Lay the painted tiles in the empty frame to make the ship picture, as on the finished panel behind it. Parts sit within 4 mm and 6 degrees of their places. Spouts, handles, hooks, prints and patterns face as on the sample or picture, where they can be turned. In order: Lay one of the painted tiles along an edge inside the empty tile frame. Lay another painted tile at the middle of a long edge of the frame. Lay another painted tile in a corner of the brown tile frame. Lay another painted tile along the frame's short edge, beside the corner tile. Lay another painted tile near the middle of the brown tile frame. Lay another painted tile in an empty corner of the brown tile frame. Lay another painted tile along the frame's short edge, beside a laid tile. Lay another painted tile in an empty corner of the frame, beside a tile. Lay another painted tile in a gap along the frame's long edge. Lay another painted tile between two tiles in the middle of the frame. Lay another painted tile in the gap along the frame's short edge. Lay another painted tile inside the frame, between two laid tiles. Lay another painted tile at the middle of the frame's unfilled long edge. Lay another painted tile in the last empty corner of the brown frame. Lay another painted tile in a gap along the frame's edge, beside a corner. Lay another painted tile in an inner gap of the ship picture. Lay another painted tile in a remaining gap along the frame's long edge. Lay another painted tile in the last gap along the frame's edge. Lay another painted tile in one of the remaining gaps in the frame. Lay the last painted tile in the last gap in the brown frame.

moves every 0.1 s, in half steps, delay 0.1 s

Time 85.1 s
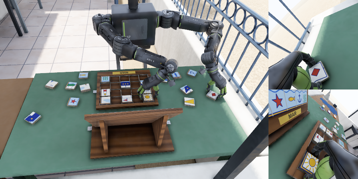C544 R526694434500600500401500488069t515505624i523589625m506589625r490540566l478539559e499638476 L625697446501600499425501566051t515487624i524422625m506422625r490459557l479459552e645646537

R494482486500498500500 L487478496500508500500r499499499l500499499
R480478495501486503500i500501500 L466474497502518501500t501493499
R459478502501476503500e343444448 L439472497501532503500i500501500m500501500r500499499
R440484509502464501500e319440452 L411480495503546504500t500507501i500495501m500495501r500502507l501502506
R429492514502458501500 L398490495503552504500r500502507
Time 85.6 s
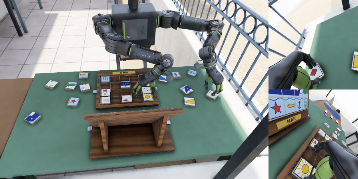C544 R517688435499600500404499471079t515500624i523594625m507594625r490540566l478539559e484630470 L613689446501600499441501581037t516478624i524426625m506425625r490459558l478459553e645644537

R454496511502472501500 L430500497501536503500
R489500504502490501500 L479506498m500499500r500500502
Lr500500502l500500502
Lr500500502
Lr500500502
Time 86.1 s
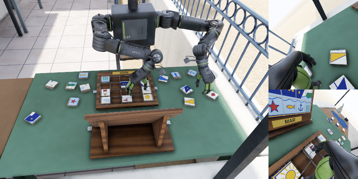C544 R511688437500600500409500459079t515500624i523594625m507594625r490540566l478539559e475627468 L604688446500600499455501589047t515484625i524422626m506422625r490460565l479461559e645644536

Ll500500501
R504500502500500500500 L506498505498500499500t500508500i500492500m500492500
L514494511t500517500i500484500m500484500
L520492519
L527486531503500504500
